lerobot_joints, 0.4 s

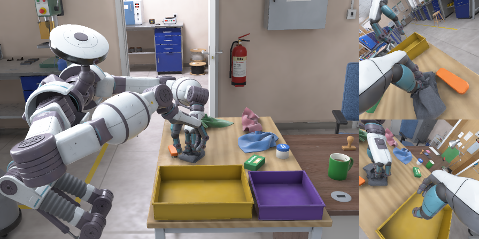R joints 148 78 -99 131 80 -66 37, 615 -284 164, 0 0 -100, 94 33 0, 50, tips 21 23 153, 30 93 154, 6 94 154. L joints 111 38 -75 111 100 -61 -29, 628 -61 47, -1 -10 -99, 11 99 -10, 0, tips 19 -46 153, 33 -61 154, 6 -64 153. Torso joints 278. Base. Camera 621 -1490 757, -3 93 -37, 100 2 -3
{"right_j1.pos": 147.9, "right_j2.pos": 78.4, "right_j3.pos": -98.7, "right_j4.pos": 131.4, "right_j5.pos": 79.8, "right_j6.pos": -66.0, "right_j7.pos": 37.3, "right_grip.pos": 42, "right_thumb_x.pos": 20.9, "right_thumb_y.pos": 23.0, "right_thumb_z.pos": 153.4, "right_index_x.pos": 29.9, "right_index_y.pos": 93.3, "right_index_z.pos": 154.5, "right_middle_x.pos": 5.7, "right_middle_y.pos": 93.5, "right_middle_z.pos": 154.3, "left_j1.pos": 111.3, "left_j2.pos": 37.6, "left_j3.pos": -75.3, "left_j4.pos": 110.8, "left_j5.pos": 100.3, "left_j6.pos": -60.5, "left_j7.pos": -28.8, "left_grip.pos": 0, "left_thumb_x.pos": 19.4, "left_thumb_y.pos": -46.5, "left_thumb_z.pos": 153.2, "left_index_x.pos": 33.0, "left_index_y.pos": -61.0, "left_index_z.pos": 154.4, "left_middle_x.pos": 5.7, "left_middle_y.pos": -63.7, "left_middle_z.pos": 153.4, "t1.pos": 278.2, "forward.pos": 0.0, "left.pos": 0.0, "turn_left.pos": 0.0}

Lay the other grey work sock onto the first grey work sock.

{"right_j1.pos": 147.9, "right_j2.pos": 78.4, "right_j3.pos": -98.7, "right_j4.pos": 131.4, "right_j5.pos": 79.8, "right_j6.pos": -66.0, "right_j7.pos": 37.3, "right_grip.pos": 42, "right_thumb_x.pos": 21.0, "right_thumb_y.pos": 22.7, "right_thumb_z.pos": 153.4, "right_index_x.pos": 29.9, "right_index_y.pos": 93.4, "right_index_z.pos": 154.4, "right_middle_x.pos": 5.8, "right_middle_y.pos": 93.6, "right_middle_z.pos": 154.2, "left_j1.pos": 111.3, "left_j2.pos": 37.1, "left_j3.pos": -75.4, "left_j4.pos": 110.6, "left_j5.pos": 100.1, "left_j6.pos": -60.4, "left_j7.pos": -28.6, "left_grip.pos": 28, "left_thumb_x.pos": 21.5, "left_thumb_y.pos": -31.3, "left_thumb_z.pos": 153.4, "left_index_x.pos": 29.3, "left_index_y.pos": -84.0, "left_index_z.pos": 154.2, "left_middle_x.pos": 5.8, "left_middle_y.pos": -85.1, "left_middle_z.pos": 154.5, "t1.pos": 278.2, "forward.pos": 0.0, "left.pos": 0.0, "turn_left.pos": 0.0}
